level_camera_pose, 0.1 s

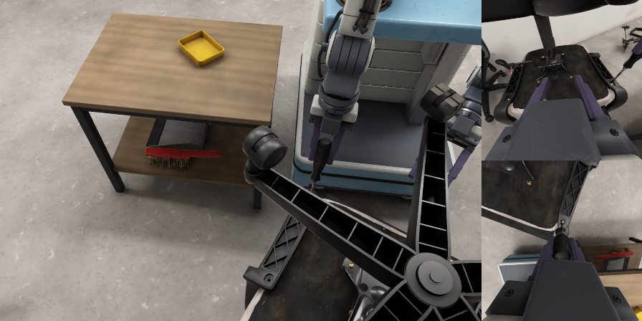R 161 630 465, -4 99 -12, -96 0 28, 27. L 369 637 410, -55 42 -72, -79 0 61, 50. Camera 1288, -1 81 59, 100 1 0
R540658366496599488404500528027 L592659352445542428421500561050

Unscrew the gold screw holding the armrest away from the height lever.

R540658366496599488425506566000
